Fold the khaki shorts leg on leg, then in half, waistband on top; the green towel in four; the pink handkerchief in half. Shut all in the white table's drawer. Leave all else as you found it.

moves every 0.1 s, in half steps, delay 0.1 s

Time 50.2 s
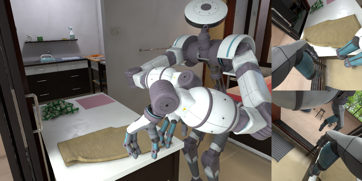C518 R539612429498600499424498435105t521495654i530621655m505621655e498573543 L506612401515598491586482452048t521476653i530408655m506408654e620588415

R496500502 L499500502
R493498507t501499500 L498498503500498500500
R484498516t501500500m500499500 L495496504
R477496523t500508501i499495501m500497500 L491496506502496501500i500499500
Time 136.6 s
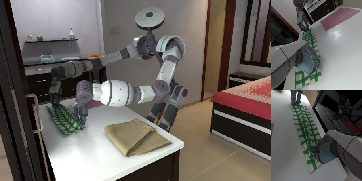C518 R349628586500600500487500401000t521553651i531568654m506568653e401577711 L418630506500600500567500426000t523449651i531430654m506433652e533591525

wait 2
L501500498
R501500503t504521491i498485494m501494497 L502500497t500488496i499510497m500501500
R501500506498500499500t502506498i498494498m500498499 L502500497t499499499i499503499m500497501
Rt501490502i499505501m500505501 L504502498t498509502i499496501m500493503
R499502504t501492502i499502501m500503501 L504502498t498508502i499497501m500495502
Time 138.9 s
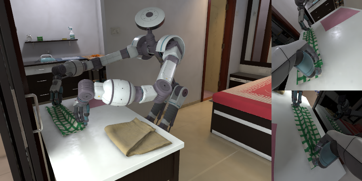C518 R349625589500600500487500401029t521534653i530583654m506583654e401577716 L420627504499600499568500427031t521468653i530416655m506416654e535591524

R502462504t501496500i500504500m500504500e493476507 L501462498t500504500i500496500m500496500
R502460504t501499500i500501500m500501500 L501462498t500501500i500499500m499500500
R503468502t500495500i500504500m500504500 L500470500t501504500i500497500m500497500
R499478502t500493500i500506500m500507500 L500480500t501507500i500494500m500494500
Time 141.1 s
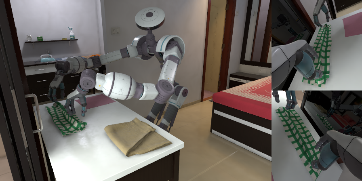C518 R355615579500600499462499408049t521523653i530593654m506593654e400572712 L411617509499600500593501464052t521478653i530406655m506405655e539591523

R511500476500520500500e500494483 L481498514501464503500t500501500m500499500
R510500478500522500500 L480500511501466503500
R509500480499520502500 L480500511500466500500t500501500i500499500
R508500481499520502500 L482500512500464500500
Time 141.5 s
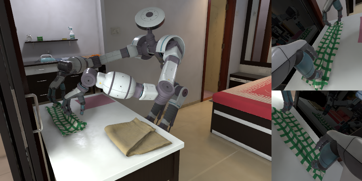C518 R357616575500600499449499414049t521523653i530593654m506593654e400572708 L407616511498600500599502488054t521479653i530405655m506405655e540593524

R507500483500520500500 L482500512500464500500t500501500
R506500485500520500500 L483502510500464500500
R506500485502520501500 L483500510500466500500
R506502485501520503500 L484502509500468500500
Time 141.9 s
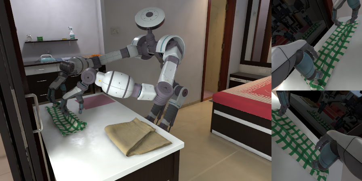C518 R358615571500600498437499422049t521523653i530593654m506593654e400572704 L403617513499600500599501514055t521480653i530405655m506404655e538595526

R505502486499518502500 L484504509499472502500
R502510489500514500500 L485512507499476502500
R502518489500510500500 L486520510500482500500
R504530491500510500500 L487530508500484500500
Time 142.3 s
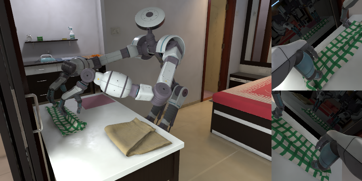C518 R359616569499600498428498431049t521523653i530593654m506593654e401573701 L400617515498600500594502534055t521480653i530405655m506404655e535597528

R504536491499510502500e504512491 L488538506498484499500
R503538492499510502500 L489540505498484499500
R502532494502508501500 L491536506499486502500
R501528496500506500500 L493530503499488502500
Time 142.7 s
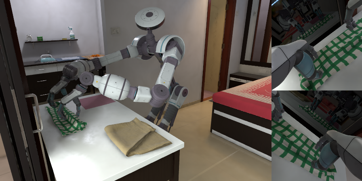C518 R360623567498600498423497436049t521523653i530593654m506593654e402576698 L398624516498600500590502544055t521480653i530405655m506404655e533600531

R501522496500504500500 L496526502500492500500
R500516500500504500500 L497518501500494500500
R500510500 L499512502
L499504502
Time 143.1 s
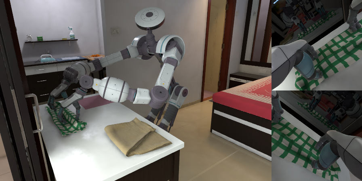C518 R360627566499600498421498439049t521523653i530593654m506593654e403578697 L397629517498600499587502550055t521480653i530405655m506404655e532603533

hold
hold
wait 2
R500502500 L500502500
R500504500 L500504500
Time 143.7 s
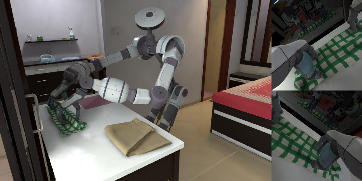C518 R360628566498600498421498439049t521523653i530593654m506593654e403579697 L396630517498600499586503550055t521480653i530405655m506404655e532604533

hold
R500504500 L500504500
R500504500 L500504500
R500506500 L500504500
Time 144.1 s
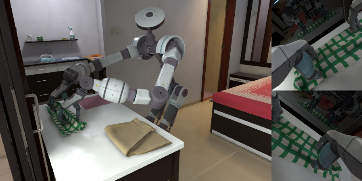C518 R360629566498600498421498439049t521523653i530593654m506593654e403579697 L396631517498600499586503550055t521480653i530405655m506404655e532604533

L498504499
R500504500t500498500i500501500m500502500 L498504499t500501500i500499500m500498500
R498506499t500496500i500502500m500503500 L498504499t500502500i500498500
R497506498t500497500i500501500m500501500 L498504499m500499500
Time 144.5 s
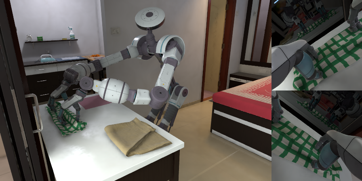C518 R360629566498600498421498439050t521523653i530593654m506594655e403579697 L396632517498600499586502550056t521480653i530404655m506404655e532604533

R495504497t500494500i500504500m500504500 L497504498t500504500i500497500m500497500
R495504497t500496500i500502500m500501500 L494504498t500503500i500499500m500499500
R493504495t500492500i500505500m500504500 L494504498t500506500i500496500m500496500
R493504495t500495500i500501500m500501500 L495504497t500503500i500499500m500499500
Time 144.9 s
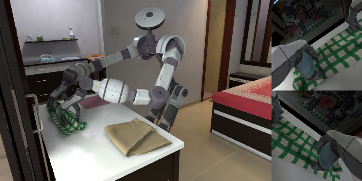C518 R359629565499600499421498439057t521519653i530597654m506597655e403579696 L396632517498600499586502550061t521483653i530402655m506401655e532604533

R493504495t501492500i500504500m500504500 Lt500506500i500496500m500496500
R495504497t501495500i500501500m500501500 L497504498t500504500i500499500m500499500
R495504497t501493500i500505500m500505500 L497504498t500507500i500496500m500496500
R495504497499500502500t500496500i500502500m500502500 L495504497t501504500i500499500m500499500
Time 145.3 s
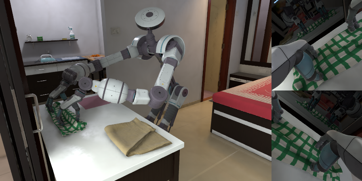C518 R358629565499600499420498439066t522514653i530600654m506600655e404579695 L395632516498600499587502550068t521487653i530399655m506398655e531604534

R495504497t500493500i500505500m500505500 Lt501507500i500495500m500496500
R496504495t500496500i500501500m500502500 L497506498t501504500i500498500m500498500
R496504495t500493500i500504500m500505500 L497506498t501507500i500495500m500495500
R493504495t500496500i500502500m500502500 L496504495t501504500i500498500m500498500
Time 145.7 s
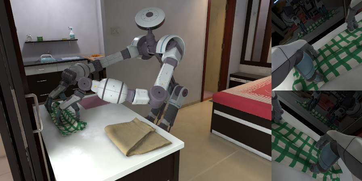C518 R357629564499600498420498439074t521509653i530604654m505604655e404579694 L394632516498600499586502550077t521492653i530395655m506395655e530604534

R493504495t500493500i500505500m500505500 Lt501507500i500495500m500495500
R495504497t500497500i500502500m500502500 L498506496t500504500i500498500m500497500
R495502497t500495500i500505500m500505500 L497506498t500506500i500496500m500495500
R495502497t500497500i500502500m500502500 L497506498m500497500
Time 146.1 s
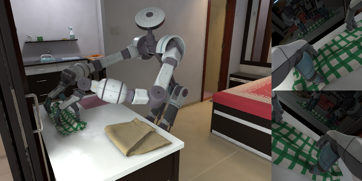C518 R356629563499600499420498439083t521504653i530607654m505608655e404579693 L393632515498600499586502550086t522497653i530391655m506391655e529603534

R493504495t500494500i500505500m500505500 L497506498t500506499i500496500m500496500
R493504495t500497500i499502500m500502500 L498506496i500497500
R493504495t500495500i499505500m500505500 L498504496t500505499i500496500m500496500
R495502497t500497500m500503500 L497504498
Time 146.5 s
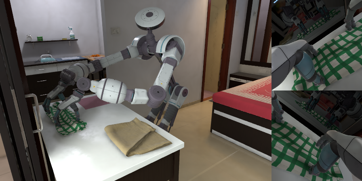C518 R355630562499600498420498439092t521499653i530611655m505612655e404579692 L393632515498600499586502550093t522501653i530387655m505387654e529603534

R495502497t501495500i500506500m500506500 L495504497t499505500i500496500m500494500
R495504497t501492499i500507500m500509500
R495504497t501491499i500507500 L497506498m501495500
Rt500493499 L498506499t499501500m501496500
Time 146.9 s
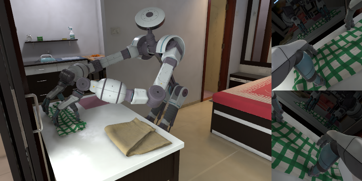C518 R354630562499600498420498440105t522494653i530619655m505620655e404579691 L392632514498600499586502550102t522505653i530383655m505383654e528603534

R498502499 Lt499500500
Lt500495501i499501500m500502500
Rt499500500 Lt500489501i499504500m500505500
Rt499502501 Lt500482502i499509501m500508500
Rt499503501 Lt500481502i500509501m500507500
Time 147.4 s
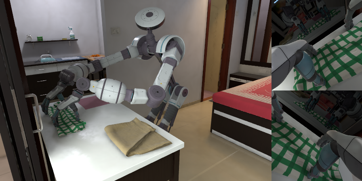C518 R354630562498600498420498440113t522489652i530622655m505622655e404579691 L392632514498600499586502550100t521503653i530384655m506382654e528603534

Rt499503501 Lt500488501m500505500
Rt499503501 Lt500495500i500501500
Rt499504501 Lt500501499
Lt500502499i500498499
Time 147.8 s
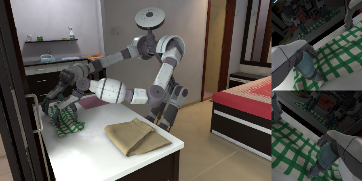C518 R354630562498600498420498440111t522490653i530622655m505622655e404579691 L392632514498600499586502550079t521490654i529392656m506389654e528603534

Rt499504500 Lm500501500
Rt499504500 Li500500499m500502500
Rt499504500
Lm500502500
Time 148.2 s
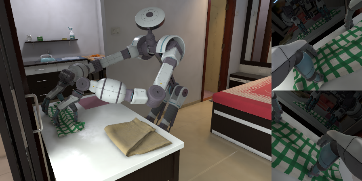C518 R354630562499600499420498440109t521493653i530622655m505622655e404579691 L392632514498600499587502550080t521491653i529391655m506390654e528603534

Rt500503500 Li500501500
hold
R498500499 L500504500m500501500
R500498500 L500502500
R500492500t500502501 L500496500
R500488500t500501501 L500488500
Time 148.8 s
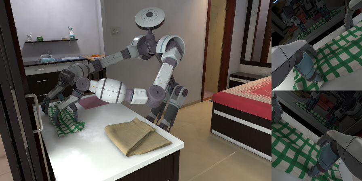C518 R354629562498600498420498439106t521495653i530622655m505622655e404579691 L392632514498600499587502550079t521491653i529392655m506392654e528603534

R498480499t500499500 L500480500
R499476502t500498500 L501476503t500502500i500499500m500498500
R498474503 L499476504t500506500i500495500m500495500
R499476504t500501500i500499500m500499500 L495478507t500502500i500498500m500498500
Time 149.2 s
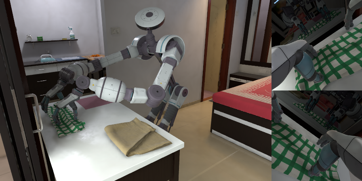C518 R354626562498600498420497439106t521495653i530622655m505622655e404577691 L392628514498600499586502550079t521492653i529392655m506392654e527602534

R498480506501498498500t500504500i500495500m500495500 L492478512501502498500t500503500i500497500m500497500
R498482511499496497500t500505500i500494500m500494500 L490480518501504498500t500499500i500501500m500502500
R496484519499494497500t500507500i500492500m500491500 L485482529503506499500t500496500i500504500m500505500
R496484527499494497500t500509500i500491500m500491500 L481484538503506499500t500495500i500506500m500506500
